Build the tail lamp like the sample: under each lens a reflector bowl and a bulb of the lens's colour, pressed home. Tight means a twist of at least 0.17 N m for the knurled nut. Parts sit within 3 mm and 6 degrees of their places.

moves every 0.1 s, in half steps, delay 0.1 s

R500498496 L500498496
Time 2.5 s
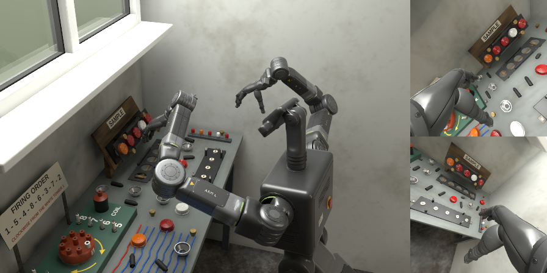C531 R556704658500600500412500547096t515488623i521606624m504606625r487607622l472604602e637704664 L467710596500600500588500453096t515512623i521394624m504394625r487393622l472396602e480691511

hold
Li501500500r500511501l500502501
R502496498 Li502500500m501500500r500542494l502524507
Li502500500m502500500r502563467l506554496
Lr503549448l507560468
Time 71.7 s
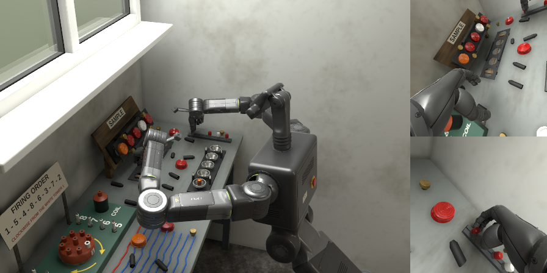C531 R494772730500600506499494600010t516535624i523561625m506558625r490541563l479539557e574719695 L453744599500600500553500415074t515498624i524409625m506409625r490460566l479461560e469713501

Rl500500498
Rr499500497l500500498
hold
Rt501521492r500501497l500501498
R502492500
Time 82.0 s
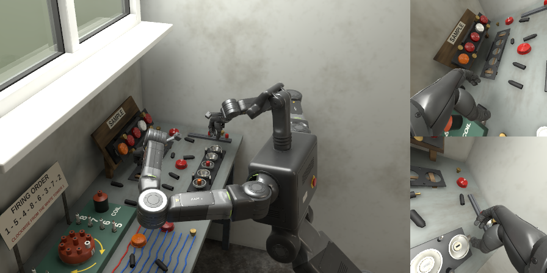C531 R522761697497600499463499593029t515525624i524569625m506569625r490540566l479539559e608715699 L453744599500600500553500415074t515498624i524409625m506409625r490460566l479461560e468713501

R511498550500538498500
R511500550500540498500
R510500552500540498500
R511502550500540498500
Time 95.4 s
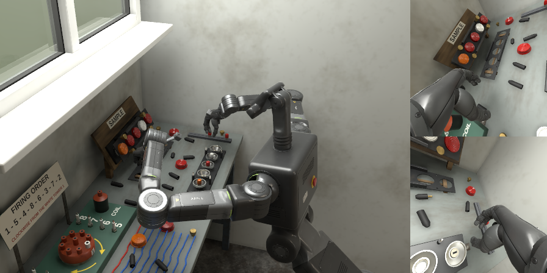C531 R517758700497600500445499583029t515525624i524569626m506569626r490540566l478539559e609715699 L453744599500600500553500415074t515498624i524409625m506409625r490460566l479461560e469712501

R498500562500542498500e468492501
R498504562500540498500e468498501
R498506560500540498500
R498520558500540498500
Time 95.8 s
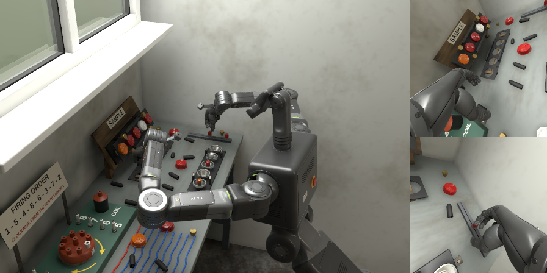C531 R516758713499600500471500596029t515525624i524569626m506569626r490540566l479539560e603714699 L453744599500600500553500415074t515498624i524409625m506409625r490460566l479461560e469712501

R496522552502538498500
R499528534502530498500
R502526514502518500500
R502516502
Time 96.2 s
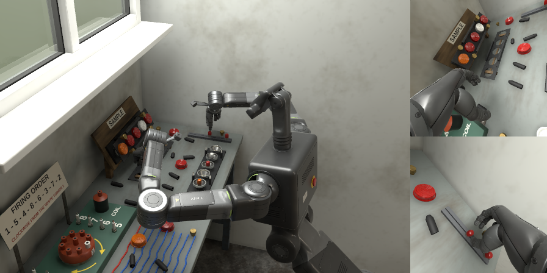C531 R515764724500600500497500600029t515525624i524569626m506569626r490540566l479539560e596715699 L453744599500600500553500415074t515498624i524409625m506409625r490460566l479461560e469712501

hold
R500496498500500500500
hold
hold
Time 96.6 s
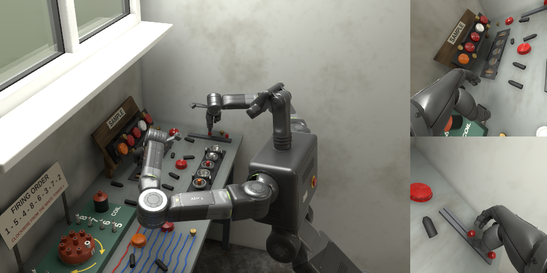C531 R516766724500600500500500600029t515525624i524569626m506569626r490540566l479539560e595716699 L453744599500600500553500415074t515498624i524409625m506409625r490460566l479461560e469712501

R502508496506500500500t500504500i500493499m501494499
R502518494510500500500
R502526496510500500500t500504500i500494500m500495500
R500524496t500504500i500496500m500496500
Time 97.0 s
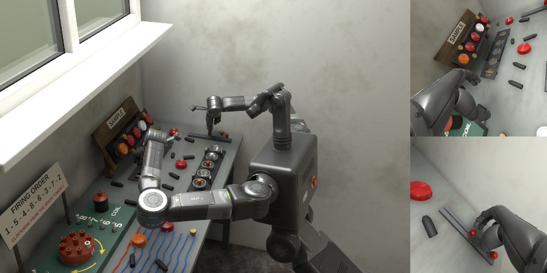C531 R516769724500600504500496600020t515528624i524563625m507563625r490540566l479539560e595717699 L453744599500600500553500415074t515498624i524409625m506409625r490460566l479461560e469712501

R500518498i500495500m500496500
R502510498t500504500i500495500m500495500
Rt500499500i500495500m500501500
R502500498t500508498i499497499m500497499r500500499l500500499
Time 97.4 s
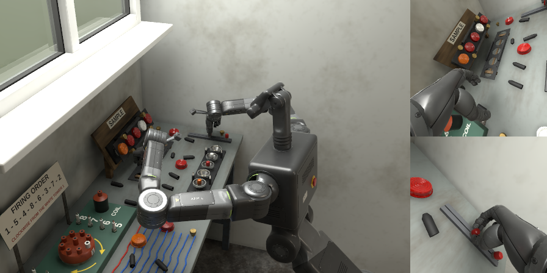C531 R516772724500600506500494600013t515531625i524559626m506560626r490540566l479539560e595718699 L453744599500600500553500415074t515498624i524409625m506409625r490460566l479461560e469712501

Rt501517494i498493497m499493496r500500497l500500497
Rt502518494m499492496
Rt502515495r500500497l501500497
Rt502515495i499492497m500492497r500500497
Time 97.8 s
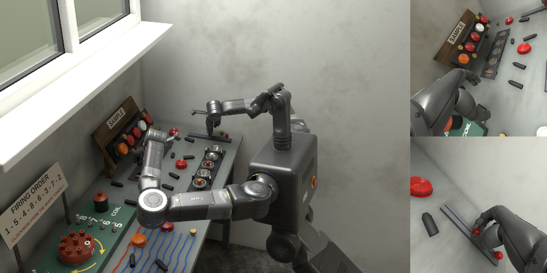C531 R516772724500600506500494600010t515533624i523558625m506559625r490540563l479539557e595719699 L453744599500600500553500415074t515498624i524409625m506409625r490460566l479461560e469712501

Rr500500497l501501498
Rr500500497l500500498
hold
Rr500501497l500500498
hold
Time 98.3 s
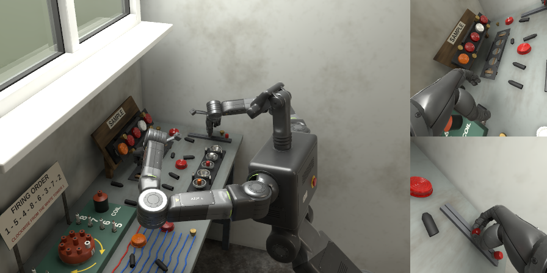C531 R516772724500600506500494600010t515533624i524558625m506559625r490540560l479540554e595719699 L453744599500600500553500415074t515498624i524409625m506409625r490460566l479461560e469712501

R500492498
R500480498r499501498l500501499
R500462494502494500500
R500440488500482500500
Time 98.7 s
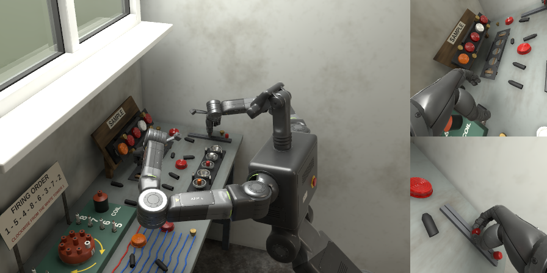C531 R516771724500600506500494600010t515533624i524558625m506559625r490541557l479540552e595718699 L453744599500600500553500415074t515498624i524409625m506409625r490460566l479461560e469712501

R501430474500472500500r500502499l500501499
R497432454498464500500
R496448434498462498500
R494464422498460498500
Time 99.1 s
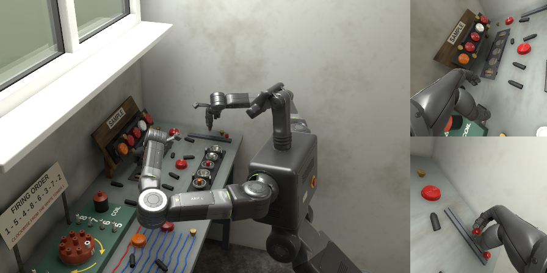C531 R515759719499600505483495598010t515533624i524558625m506559625r490543556l478542551e599715700 L453744599500600500553500415074t515498624i524409625m506409625r490460566l479461560e469712501

R492478416500462500500
R493488414500462500500
R495494412498462500500e508492500
R495496412498460500500
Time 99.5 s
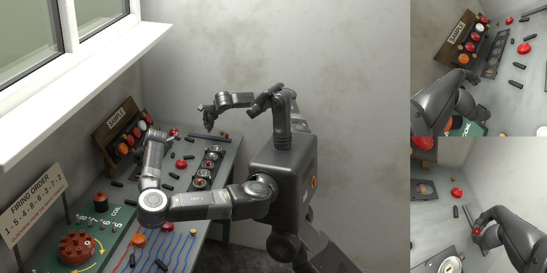C531 R514754703498600505457495590010t515533624i524558625m506559625r490543556l478542551e602714700 L453744599500600500553500415074t515498624i524409625m506409625r490460566l479461560e469712501

R493498412498460500500
R493498414498462500500
R493498414498462500500
R495498412498462500500t501515495
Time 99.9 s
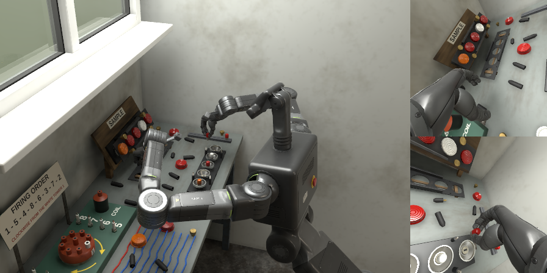C531 R512754685497600503434496575010t515533624i524558625m506559625r490543556l478542551e602713700 L453744599500600500553500415074t515498624i524409625m506409625r490460566l479461560e469712501

R495498412500462500500
R493498414500462500500
R493498414500462500500
R495498414498460502500e474494497
